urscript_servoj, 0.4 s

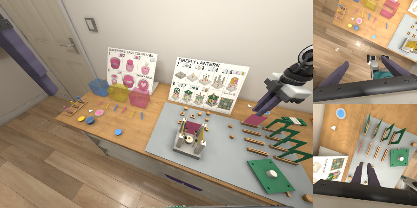R joints 117 72 -119 85 -81 87 -69, 450 -493 167, -1 1 -100, -98 18 1, 18. L joints 156 57 -118 108 -49 108 -121, 331 290 403, 0 0 -100, 18 -98 0, 128. Torso joints 372. Base. Camera 151 -3 543, 70 -3 -72, -4 -100 0
servoj([2.0388, 1.2629, -2.0812, 1.4886, -1.4180, 1.5255, -1.2040]) # right
rq_move(219) # right
servoj([2.7181, 0.9977, -2.0640, 1.8902, -0.8623, 1.8786, -2.1065]) # left
rq_move(0) # left
set_torso([0.372])
set_base([0.000, 0.000, 0.0000])

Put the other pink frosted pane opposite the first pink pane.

servoj([1.9145, 1.1968, -2.0786, 1.1939, -1.3884, 1.4472, -1.2349]) # right
set_base([0.000, 0.000, -0.0001])
